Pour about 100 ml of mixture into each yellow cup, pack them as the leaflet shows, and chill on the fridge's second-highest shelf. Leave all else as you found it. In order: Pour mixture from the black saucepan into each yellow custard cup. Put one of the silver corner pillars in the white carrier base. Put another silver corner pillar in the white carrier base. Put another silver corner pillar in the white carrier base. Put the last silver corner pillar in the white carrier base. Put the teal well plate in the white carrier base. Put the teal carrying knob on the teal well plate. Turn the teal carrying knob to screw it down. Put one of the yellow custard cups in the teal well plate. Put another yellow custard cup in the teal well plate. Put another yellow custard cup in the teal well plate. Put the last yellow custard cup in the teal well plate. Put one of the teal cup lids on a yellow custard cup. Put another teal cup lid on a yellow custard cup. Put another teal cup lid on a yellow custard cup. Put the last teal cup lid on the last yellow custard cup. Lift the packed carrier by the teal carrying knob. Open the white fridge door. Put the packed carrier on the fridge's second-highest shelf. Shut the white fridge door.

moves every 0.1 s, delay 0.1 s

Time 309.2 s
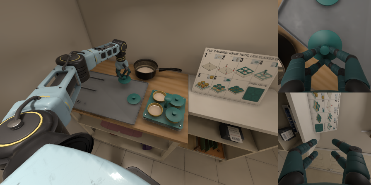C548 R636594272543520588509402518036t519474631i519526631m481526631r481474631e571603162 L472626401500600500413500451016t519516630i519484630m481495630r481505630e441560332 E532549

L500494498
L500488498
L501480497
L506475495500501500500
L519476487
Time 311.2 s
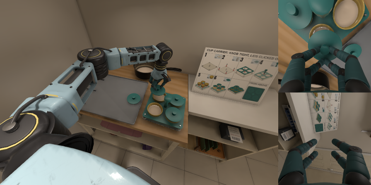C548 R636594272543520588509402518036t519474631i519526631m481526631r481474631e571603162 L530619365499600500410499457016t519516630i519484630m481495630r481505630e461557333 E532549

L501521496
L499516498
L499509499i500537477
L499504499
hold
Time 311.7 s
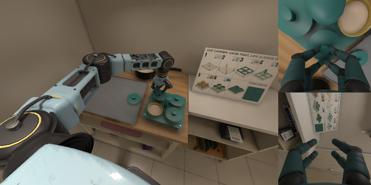C548 R636594272543520588509402518036t519474631i519526631m481526631r481474631e571603162 L532626364500600500409500458016t519516630i519484630m481495630r481505630e462560333 E532549

hold
hold
hold
hold
L498499500
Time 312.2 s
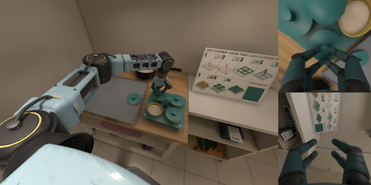C548 R636594272543520588509402518036t519474631i519526631m481526631r481474631e571603162 L532626364500600500409500458016t519516630i519484630m481495630r481505630e462560333 E532549

hold
hold
hold
L498502500
L498504500
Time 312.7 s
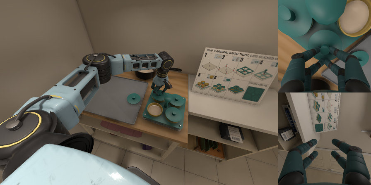C548 R636594272543520588509402518036t519474631i519526631m481526631r481474631e571603162 L531626364500600500409500458016t519516630i519484630m481495630r481505630e462560333 E532549

L498507500
L499509499
L499511499
L499512500
L498512500500501501500i500535478
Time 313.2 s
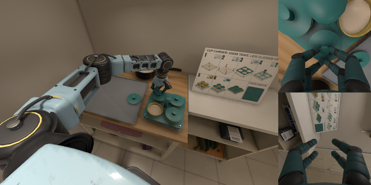C548 R636594272543520588509402518036t519474631i519526631m481526631r481474631e571603163 L532627365501600500410501457016t519517630i519485630m481495630r481505630e463561334 E532549

hold
hold
hold
L499508500
L499504500t500482492i500528486m500526483r500474483
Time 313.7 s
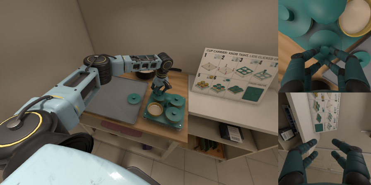C548 R636594273543520588509402518036t519474631i519526631m481526631r481474631e572604163 L532628365501600499409501458016t519516629i519484630m481495630r481505630e463562334 E532549

L499501500t500494498i500510496m500509495r500491495
L498499500t500501500i500499500m500499500r500501500
Lt500503500i500497500m500497500r500503500
L498498499t500504500i500495500m500495500r500505500
L499495499t500510501i500490501m500484501r500516501
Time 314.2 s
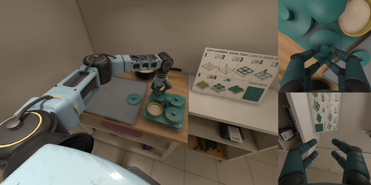C548 R636594272543520588509402518036t519474631i519526631m481526631r481474631e571603162 L531627364500600500409500458020t519519630i519482630m481493630r481507630e462561333 E532549

L499490499i500489501m500484501r500516501
L499482499t500503501i500495501r500514501
L499474499t500502500i500497500m500490500r500510500
L496468499500498500500i500499500
L492467499500496500500t500501500r500504500e491483502
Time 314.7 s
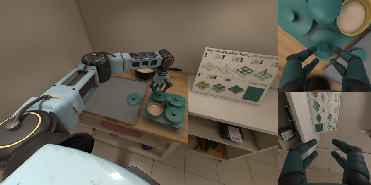C548 R636594272543520588509402518036t519474631i519526631m481526631r481474631e571603162 L531621364500600500409500458038t519527631i519473631m481475631r481525631e461558333 E532549

L482474499500491500500
L473484500500486500500m500499500
L465494500500482500500
L462499500499480500500
L458503500499479500500
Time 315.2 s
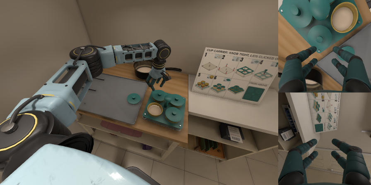C548 R636594272543520588509402518036t519474631i519526631m481526631r481474631e571603162 L524612364500600501416501446039t519528631i519472631m481473631r481527631e453554334 E532549

L456504500499478501500
L455506500500477501500
L457507500500477501500
L460508500500478500500
L464509499499480500500
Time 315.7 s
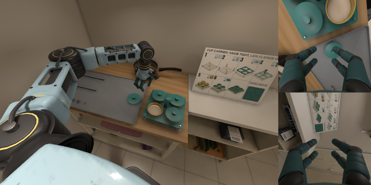C548 R636594272543520588509402518036t519474631i519526631m481526631r481474631e571603162 L506614364500600501438501421039t519528631i519472631m481472631r481527631e436555332 E532549

L468510499499481500500
L471512498499483500500
L474512499500485500500
L477513498500486500500
L482510499500489500500
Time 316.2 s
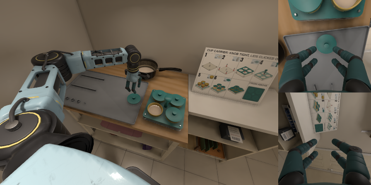C548 R636594272543520588509402518036t519474631i519526631m481526631r481474631e572603162 L491619364501600500464500407039t519528631i519472631m481472631r481527631e423557327 E532549

L488507499500492501500
L493503499
hold
hold
hold
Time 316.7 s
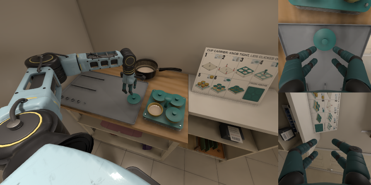C548 R636594272543520588509402518036t519474631i519526631m481526631r481474631e572603162 L487622364500600500472500404039t519528631i519472631m481472631r481527631e421557326 E532549

hold
hold
hold
L501500499
hold
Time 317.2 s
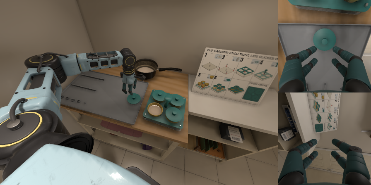C548 R636594272543520588509402518036t519474631i519526631m481526631r481474631e572603162 L487622364500600500472500404039t519528631i519472631m481472631r481527631e422557326 E532549

hold
hold
L500503499e500497500
L500509499
L500518500
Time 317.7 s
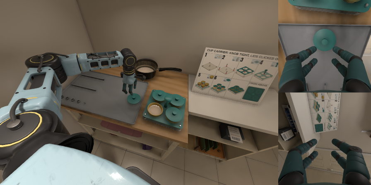C548 R636594272543520588509402518036t519474631i519526631m481526631r481474631e571603162 L487622364500600500472500404039t519528631i519472631m481472631r481527631e422557326 E532549

L499526500
L500529500
L500529499
L500525499
L499520499
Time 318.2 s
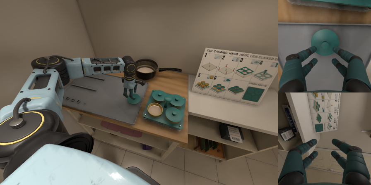C548 R636595272543520588509402518036t519474631i519526631m481526631r481474631e571603162 L488634364499600500472500404039t519528631i519472631m481472631r481527631e424561327 E532549

L499512499
hold
hold
L500500499t500496500i500505500m500505500r500495500
hold
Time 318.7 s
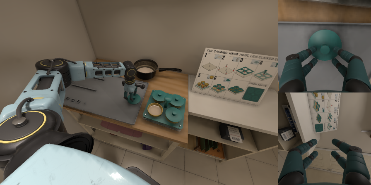C548 R636595272543520588509402518036t519474631i519526631m481526631r481474631e571603162 L488639364500600500472500404039t519528631i519472631m481472631r481527631e424562327 E532549

Lt500496500m500505500r500495500
Lt500496500i500504500m500505500r500495500
Lt500496500i500504500m500505500r500495500
Lt500496500i500504500m500505500r500495500
Lt500496500i500504500m500505500r500495500
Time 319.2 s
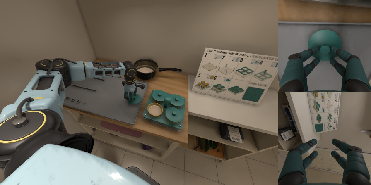C548 R636595272543520588509402518036t519474631i519526631m481526631r481474631e571603162 L488639364500600500472500404026t519521631i519479631m481480631r481520631e424562327 E532549

Lt500496500i500504500m500505500r500495500
Lt500496500i500504500m500505500r500495500
Lt500501500i500499500m500505500r500495500
Li500499500m500505500r500495500
Lm500505500r500495500
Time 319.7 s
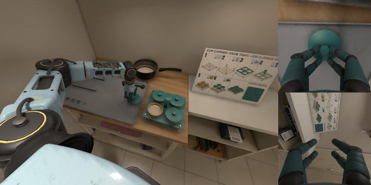C548 R636595272543520588509402518036t519474631i519526631m481526631r481474631e571603162 L488639364500600500472500404021t519518631i519481631m481486631r481514631e424562327 E532549

Lm500505500r500495500
Lm500505500r500495500
Lm500505500r500495500
Lt500496499i500507498m500506497r500494497
Lt500485495i500523491m500520489r500480489
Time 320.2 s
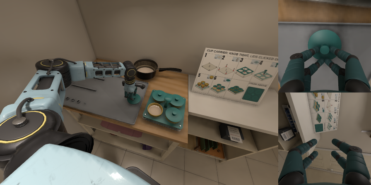C548 R636595272543520588509402518036t519474631i519526631m481526631r481474631e571603162 L488639364500600500472500404023t519520631i519480631m481493631r481507631e424562327 E532549

Lt500496500i500502500m500503500r500497500
Lt500493498i500512496m500513494r500487494
Lt500484493i500525488m500526485r500475485
Lt500476487i500537477m500535472r500465472
Lm500535473r500465473
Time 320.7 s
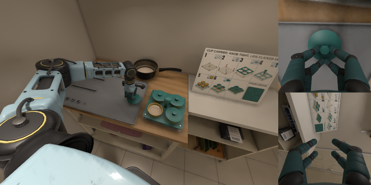C548 R636595272543520588509402518036t519474631i519526631m481526631r481474631e571603162 L488639364500600500472500404017t519517630i519483631m481495631r481505631e424562327 E532549

Li500537477m500535473r500465473
L500495499t500478489
L499488499
L499476499
L499468499
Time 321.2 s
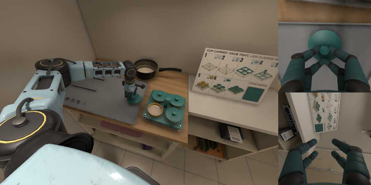C548 R636595272543520588509402518036t519474631i519526631m481526631r481474631e571603162 L488637364500600500472500404016t519516629i519483631m481495631r481505631e424562327 E532549

L500469499
L500476500
L500487500
hold
L500498499
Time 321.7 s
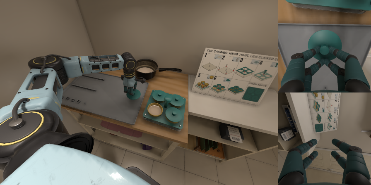C548 R636595272543520588509402518036t519474631i519526631m481526631r481474631e571603162 L488627364500600500472500404016t519516629i519483631m481495631r481505631e422559326 E532549

hold
hold
L499495499
L499490499
L500481498
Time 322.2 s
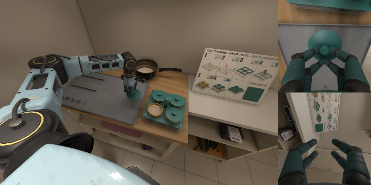C548 R636595272543520588509402518036t519474631i519526631m481526631r481474631e571603162 L488626364500600500472500404016t519516629i519483631m481495631r481505631e422558326 E532549

L503476495500498500500
L511476488500493499500e502491502
L520481479499487500500
L528489471499482500500
L532494466499478500500
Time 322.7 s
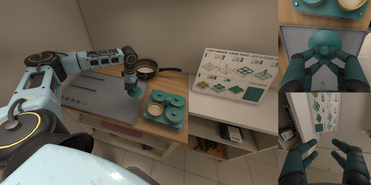C548 R636594272543520588509402518036t519474631i519526631m481526631r481474631e572603162 L492617360500600500481500402016t519516629i519483631m481495631r481505631e424555327 E532549

L534498464500477500500
L534499463500477500500
L533499464500477500500
L533499464500477500500e524502508
L533500464500477499500e529500508
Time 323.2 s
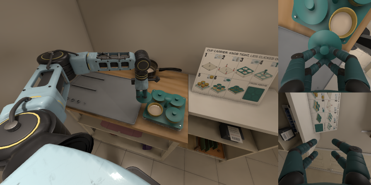C548 R636594272543520588509402518036t519474631i519526631m481526631r481474631e571603162 L506616345500600500515500401016t519516629i519483631m481495631r481505631e433556331 E532549

L533502465500478499500
L528507472500482499500
L521513481499488500500
L513519491499493500500
L507522497
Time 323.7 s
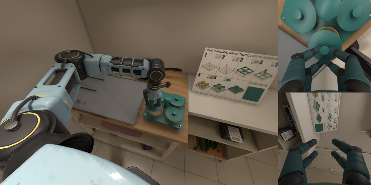C548 R636594272543520588509402518036t519474631i519526631m481526631r481474631e571603162 L519619333500600500541500409016t519516629i519483631m481495631r481505631e443558333 E532549

L502520499
L500516499t500479490i500538476
hold
L499504500
hold
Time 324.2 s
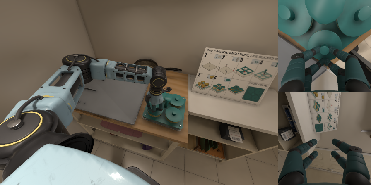C548 R636594272543520588509402518036t519474631i519526631m481526631r481474631e571603162 L520626333500600499542500409016t519516629i519483631m481495631r481505631e444561333 E532549

hold
hold
hold
hold
L498500500
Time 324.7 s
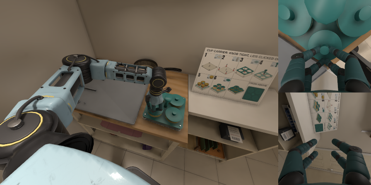C548 R636594272543520588509402518036t519474631i519526631m481526631r481474631e571603162 L520626333500600500542500409016t519516629i519483631m481495631r481505631e444561333 E532549

hold
hold
hold
L499503500
L499505500
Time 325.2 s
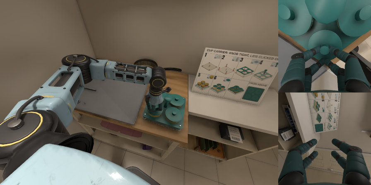C548 R636594272543520588509402518036t519474631i519526631m481526631r481474631e571603162 L520626333500600500542500409016t519516629i519484631m481495631r481505631e444561333 E532549

L499508500
L499510499
L499512499500500500500
L499513500
L498513500t500476489i500535479
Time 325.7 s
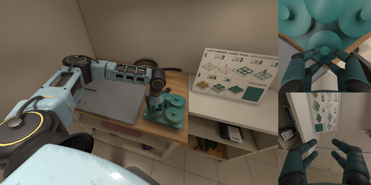C548 R636594273543520588509402518036t519474631i519526631m481526631r481474631e572604163 L520627334501600501542500409016t519517629i519484630m481496631r481505631e444562334 E532549

hold
hold
hold
L499509500
L499505500t500482492i500528485m500528481r500472481
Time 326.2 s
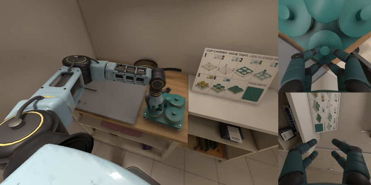C548 R636594273543520588509402518036t519474631i519526631m481526631r481474631e572604164 L520627334501600501542501409016t519516629i519484630m481496631r481505630e444562334 E532549

L499502500t500494498i500510496m500510495r500490495
L498500500t500501500i500499500m500499500r500501500
Lt500503500i500497500m500497500r500503500
L499499499t500504500i500495500m500495500r500505500
L499496499t500511501i500489501m500482500r500517500
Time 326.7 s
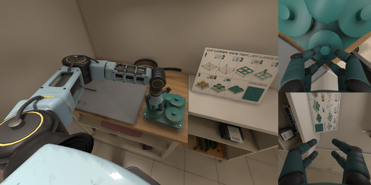C548 R636594272543520588509402518036t519474631i519526631m481526631r481474631e571603163 L520627333500600500542500409022t519520630i519482630m481493631r481507631e444562333 E532549

L499490499t500512501i500492501m500481500r500517500
L499481499t500506501i500496501m500486500
L498471499t500498501e497487501
L495462500t500495500e495482501
L489456503
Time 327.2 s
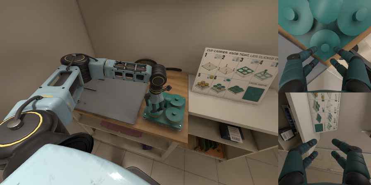C548 R636594272543520588509402518036t519474631i519526631m481526631r481474631e571603162 L520620333500600500542500409037t519528631i519475631m481476631r481524631e443558333 E532549

L477457506
L465461510
L454467513
L447471515
L443473516
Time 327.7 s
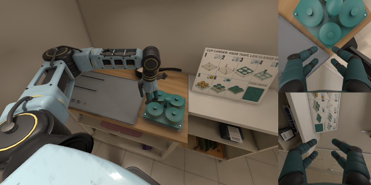C548 R636594272543520588509402518036t519474631i519526631m481526631r481474631e571603162 L508604337501600500542500409034t519525631i519475631m481475631r481525631e429552330 E532549

L442473517
L443474516
L446475515
L453479513
L461483511
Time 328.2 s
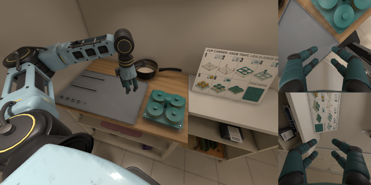C548 R636594272543520588509402518036t519474631i519526631m481526631r481474631e572603162 L486594343501600500542500409034t519525631i519475631m481475631r481525631e414550321 E532549

L472487508
L481491505
L490495502
hold
hold
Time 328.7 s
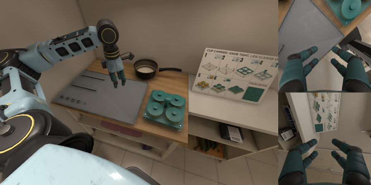C548 R636594272543520588509402518036t519474631i519526631m481526631r481474631e572603162 L475588347500600500542500409034t519525631i519475631m481475631r481525631e407550315 E532549

hold
hold
hold
hold
L500499498
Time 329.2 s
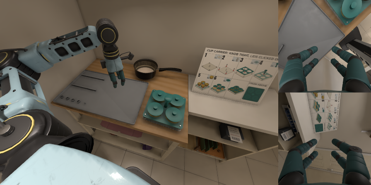C548 R636594272543520588509402518036t519474631i519526631m481526631r481474631e572603162 L474588347500600500542500409034t519525631i519475631m481475631r481525631e407550315 E532549

hold
hold
L500500499
L500500499
hold
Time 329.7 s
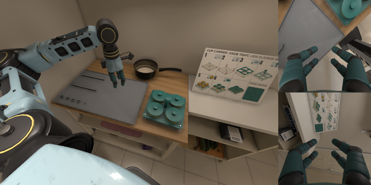C548 R636594272543520588509402518036t519474631i519526631m481526631r481474631e572603162 L474588346500600500542500409034t519525631i519475631m481475631r481525631e407550315 E532549

L500500499
L502501501502502499500
L505504505504506499500
L510508510508511498500
L516511516512516498500
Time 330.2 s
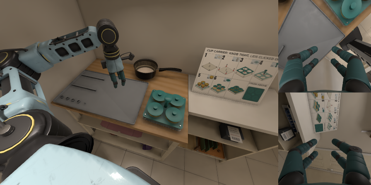C548 R636594272543520588509402518036t519474631i519526631m481526631r481474631e572603162 L476589348501600502539502408034t519525631i519475631m481475631r481525631e407550316 E532549

Re501500500 L522514520516521497500e507509506
Re501500500 L528515523519526497500e508514507
L534516525523530496500e509519506
L540515526527535496500e510522506
L544513525530539496500e509526504
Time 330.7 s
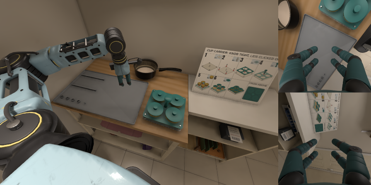C548 R636594272543520588509402518036t519474631i519526631m481526631r481474631e572603162 L485595357508597522510521403034t519525631i519475631m481475631r481525631e410553318 E532549

L547510523533542497500e506530501
L548505519537543498500e506533498
L546500515540542499500e503537493
L542494511543540501500e499540488
L535490507546537503500e497540483
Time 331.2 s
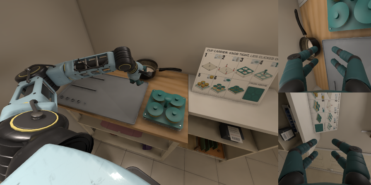C548 R636594272543520588509402518036t519474631i519526631m481526631r481474631e572603162 L505598367533578553460563433034t519525631i519475631m481475631r481525631e413566319 E532549

L526486504548534505500e494539477
L515484500550529508500e491537472
L505483498550524511500e488534468
L496484495550518515500e487531465
L490485493548514517500e487527463
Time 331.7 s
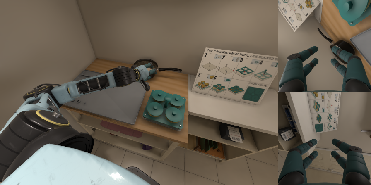C548 R636594272543520588509402518036t519474631i519526631m481526631r481474631e572603162 L516591370560535572436574517034t519525631i519475631m481475631r481525631e410584307 E532549

L485488492545510519500e486522463
L482490491541508520500e486518463
L481493490537505520500e487513466
L482496490532503519500e489510469
L485498490527502517500e491507474
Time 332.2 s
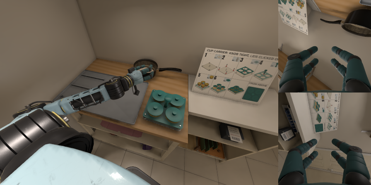C548 R636594272543520588509402518036t519474631i519526631m481526631r481474631e572603162 L510586366565508576426529561034t519525631i519475631m481475631r481525631e404590293 E532549

L488499492521501514500e493505479
L492500494514501510500e495503485
L495499496e498502491
L497499498503500502500e499502496
L499500499e500501499
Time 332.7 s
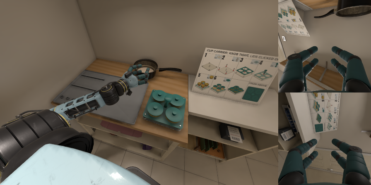C548 R636594272543520588509402518036t519474631i519526631m481526631r481474631e572603163 L506586364566501575425501566034t519525631i519475631m481475631r481525631e402592288 E532549

hold
hold
hold
Re507492493
Re519476482
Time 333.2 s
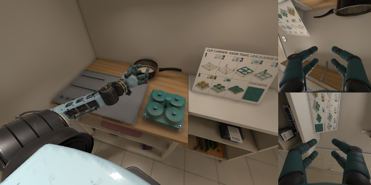C548 R636594272543520588509402518036t519474631i519526631m481526631r481474631e572603162 L506586364566500575425500566034t519525631i519475631m481475631r481525631e402592287 E532549

Re529462475
Re532456475
Re529458480 L500499499
Re526461486
Re523465490
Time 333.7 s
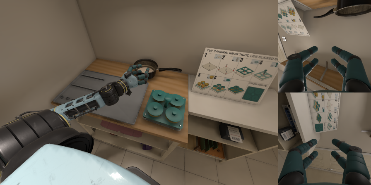C548 R636595272543521588509402518036t519474631i519526631m481526631r481474631e582590154 L506586364566500575425500566034t519525631i519475631m481475631r481525631e402592288 E532549

Re520468493
Rt500499500i500501500m500501500r500499500e518471496
R496501501
R492502504501499500500e506493501
R484506508501498500500
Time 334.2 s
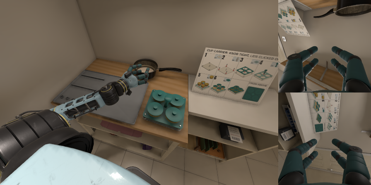C548 R636594272543520588509402518037t519473631i519526631m481526631r481473631e590576151 L506586364566500575425500566034t519525631i519475631m481475631r481525631e402592288 E532549

R476511512501496499500
R466517518502494499500
R458521522503493499500
R452521525503492499500
R450520526502493499500
